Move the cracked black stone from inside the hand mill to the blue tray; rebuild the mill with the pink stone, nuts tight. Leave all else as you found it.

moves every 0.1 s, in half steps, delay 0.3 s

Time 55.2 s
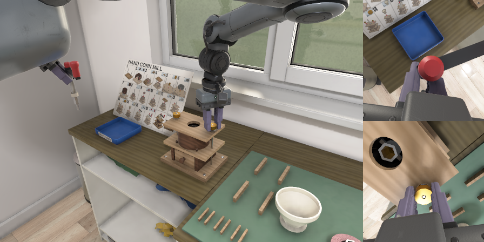C530 R521606426501600500594499533025e555506369 L392584482557582507512500401015e293501439

R499498502500424500500
R499498502500412500500
R499498502500406500500e503484504
R499496502500404500500
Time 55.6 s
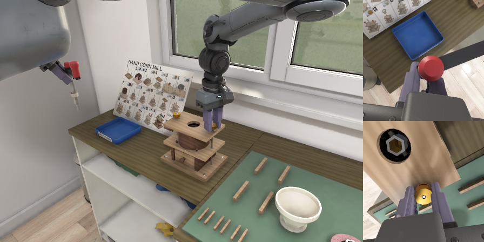C530 R521606426501600500581499558025e555506369 L392584482557582507512500401015e293501439

R499494502500404500500
R499492502500408500500
R499492502500418500500
R499490502500434500500
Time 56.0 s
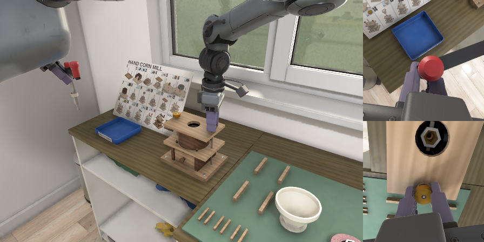C530 R521606426500600500524500597025e555503370 L392584482557582507512500401015e293501439

R499490502500462500500
hold
R500490500500498500500
hold
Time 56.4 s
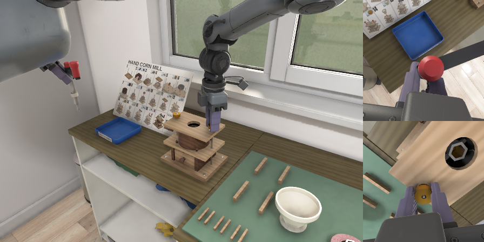C530 R521606426500600500469500595025e555503371 L392583482557582507512500401015e293501439

hold
R499490502500474500500
R499490502500444500500e501486503
R500490500499424502500e500486504
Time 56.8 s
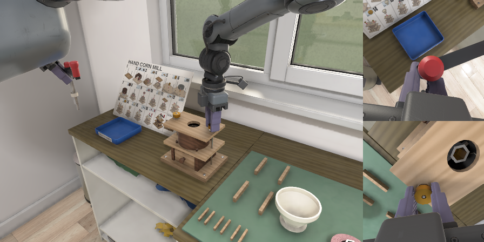C530 R521606426500600500466500594025e555502371 L392583482557582507512500401015e293501439

R500490500500412500500e502484501
R500490500500406500500
R500490500500404500500
R500490500500404500500
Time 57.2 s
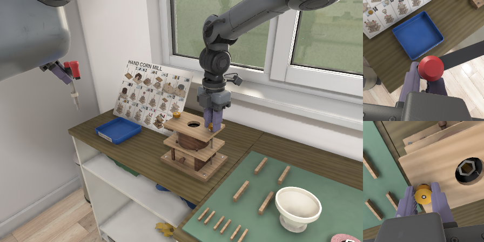C530 R521606426500600500429500570025e555501371 L392583482557582507512500401015e293501439

R500490500500408500500
R500490500500418500500e501484503
R500490500500434500500
R500490500500462500500
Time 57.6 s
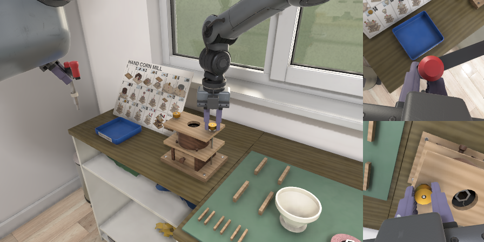C530 R521606426500600500400500506025e555499372 L392583482557582507512500401015e293501439

R500490500500486500500
hold
hold
R500490500500474500500
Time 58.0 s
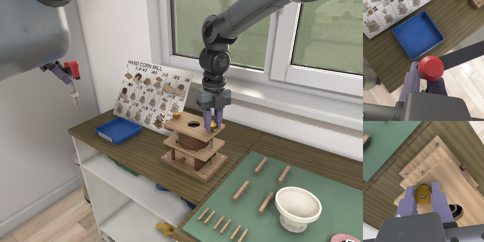C530 R521606426500600500406500467025e555498373 L392583482557582507512500401015e293501439

R500490500500446500500
R500490500500424500500
R500490500500412500500e498482508
R500492500500406500500
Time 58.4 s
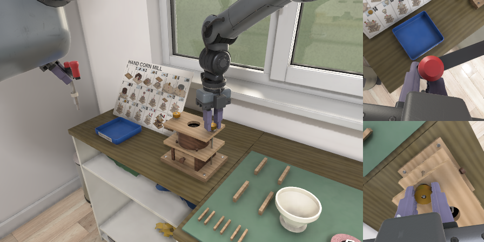C530 R521606426500600500412500453025e555498373 L392583482557582507512500401015e293501439

R500498500500406500500
R500500500500406500500
R500500500500408500500
R500500500500418500500
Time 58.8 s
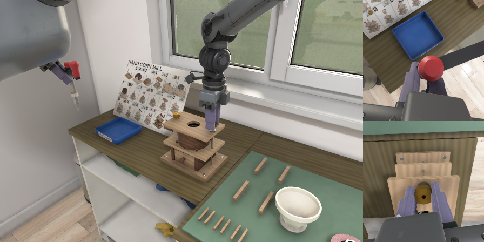C530 R521605426500600500459500409025e555495374 L392584482557582507512500401015e293501439

R500500500500434500500
R502500501500462500500
R502498501
R500498500498498499500e499494506
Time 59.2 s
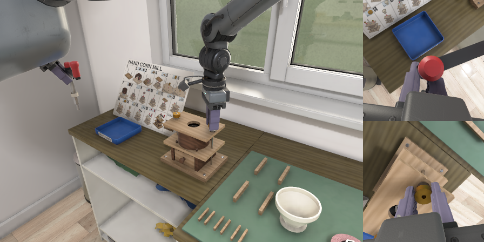C530 R521605426500600500522500403025e554493375 L392584482557582507512500401015e293501439

Re499494506
R500500500500500500500
R500496500
R500482500
